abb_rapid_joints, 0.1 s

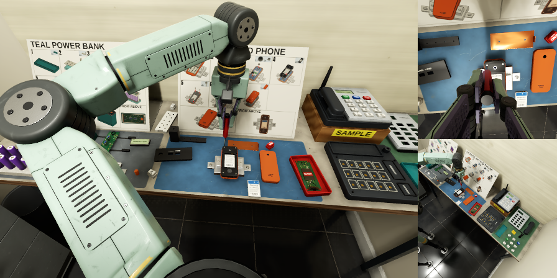R joints -54 107 75 105 69 100 130, 681 -17 948, 0 0 -100, -11 -99 0, 13. Torso joints 588. Base. Head 4 45. Camera 237 5 1320, 70 5 -71, 6 -100 0
MoveAbsJ [-53.9,107.2,74.6,105.5,69.2,99.6,130.5], vmax, fine, tool0;
g_MoveTo 12.6;
Set_torso [588.1];
Set_base [0.0,0.0,0.0];
Set_head [3.7,45.2];

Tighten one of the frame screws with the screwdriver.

MoveAbsJ [-54.4,109.6,76.2,105.0,67.4,97.7,104.7], vmax, fine, tool0;
g_MoveTo 0.0;
Set_torso [586.5];
Set_base [0.1,-0.2,0.0];
